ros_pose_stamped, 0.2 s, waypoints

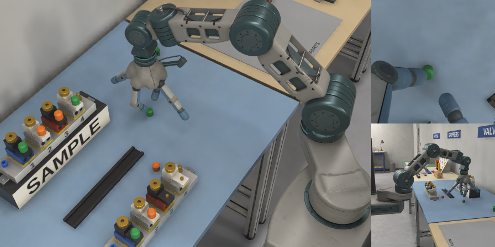R 633 0 67, -1 1 -100, -1 100 1, 29, tips 0 -24 157, 124 0 138, 0 24 157, -124 0 138. Base. Camera -19 742 1149, 37 -52 -77, -82 -57 0
pose: {position: {x: 0.6335, y: -0.0001, z: 0.0668}, orientation: {x: 0.005, y: -1.000, z: -0.003, w: 0.004}}
gripper: {position: 0.0294}
thumb: {thumb_x: 0.0000, thumb_y: -0.0244, thumb_z: 0.1571}
index: {index_x: 0.1239, index_y: 0.0000, index_z: 0.1382}
middle: {middle_x: 0.0000, middle_y: 0.0240, middle_z: 0.1573}
ring: {ring_x: -0.1240, ring_y: 0.0000, ring_z: 0.1382}
base: {forward: 0.0000, left: 0.0000, turn_left: 0.000}

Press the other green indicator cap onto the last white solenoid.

pose: {position: {x: 0.6394, y: -0.0060, z: 0.0578}, orientation: {x: 0.004, y: -1.000, z: -0.001, w: 0.000}}
gripper: {position: 0.0295}
index: {index_x: 0.1231, index_y: 0.0000, index_z: 0.1386}
middle: {middle_x: 0.0000, middle_y: 0.0243, middle_z: 0.1573}
ring: {ring_x: -0.1239, ring_y: 0.0000, ring_z: 0.1381}
base: {forward: 0.0001, left: 0.0000, turn_left: 0.000}
